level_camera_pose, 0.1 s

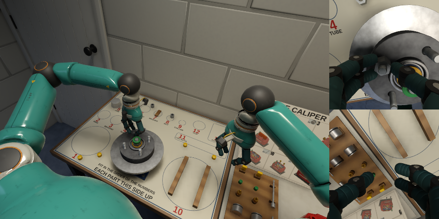R 233 499 333, 0 100 -1, -53 0 85, 28, tips 0 -23 145, 12 22 146, -12 22 146. L -99 576 493, 0 100 0, 75 0 -66, 16, tips 0 17 146, 12 -17 146, -12 -16 146. Base. Camera 710, 3 67 74, 100 -5 0
R558625333500600499447500585028t500500500i500500500m500500500 L475644373500600500575500434016t500500500i500500500m500500500 B500500500

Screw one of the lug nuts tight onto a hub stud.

Rt500501500i500499499 L475644373500600500582500443022t500502500i500497500m500497500
